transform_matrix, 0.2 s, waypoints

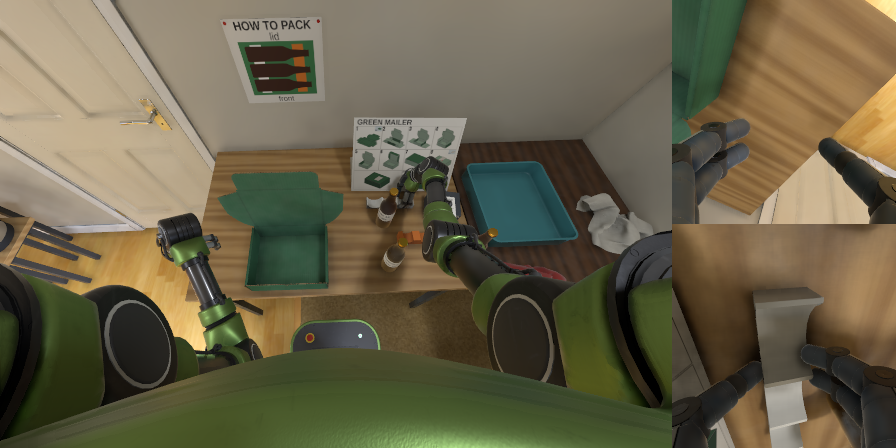R 641 -289 24, -21 25 -94, -98 -5 20, 33, tips 0 -25 144, 12 23 145, -12 28 147. L 400 415 156, 29 -3 -96, -39 91 -15, 58, tips 0 38 146, 12 -37 147, -12 -37 147. Base. Camera 97 -3 915, 45 -2 -89, -4 -100 0
right matrix: -0.001 -0.978 -0.209 0.641 -0.966 -0.053 0.255 -0.289 -0.260 0.202 -0.944 0.024; gripper: 0.033; thumb: 0.000 -0.025 0.144; index: 0.012 0.023 0.145; middle: -0.012 0.028 0.147
left matrix: -0.875 -0.386 0.293 0.400 -0.411 0.911 -0.029 0.415 -0.256 -0.146 -0.956 0.156; gripper: 0.058; thumb: 0.000 0.038 0.146; index: 0.012 -0.037 0.147; middle: -0.012 -0.037 0.147
base: 0.000 0.000 0.000

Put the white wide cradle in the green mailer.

right matrix: -0.002 -0.978 -0.209 0.640 -0.965 -0.053 0.256 -0.289 -0.261 0.202 -0.944 0.040; gripper: 0.018; thumb: 0.000 -0.016 0.142; index: 0.012 0.019 0.145; middle: -0.012 0.016 0.143
left thumb: 0.000 0.039 0.145
